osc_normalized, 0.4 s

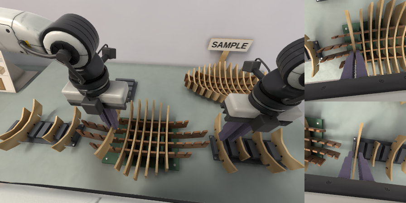R 326 -206 102, 0 0 -100, 0 -100 0, 17. L 325 147 117, 0 1 -100, 0 -100 -1, 5. Base. Camera 145 6 470, 62 6 -78, 9 -100 0

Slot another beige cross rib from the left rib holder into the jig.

[-0.002, -0.024, -0.057, 0.000, 0.000, 0.000, 0.74, 0.000, -0.023, -0.106, 0.000, 0.000, 0.000, 1.00, 0.000, 0.000, 0.000]
